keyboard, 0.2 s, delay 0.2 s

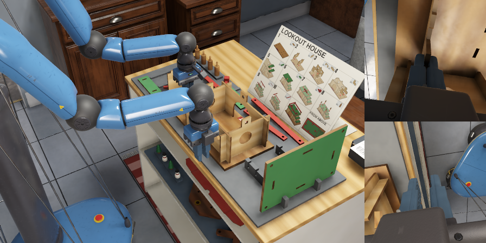R 19 917 921, 0 100 0, -86 0 -51, 17. L -21 956 1283, 0 100 0, 87 0 49, 5. Base. Camera 1063, -3 65 76, 100 5 0

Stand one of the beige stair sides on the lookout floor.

L> z11
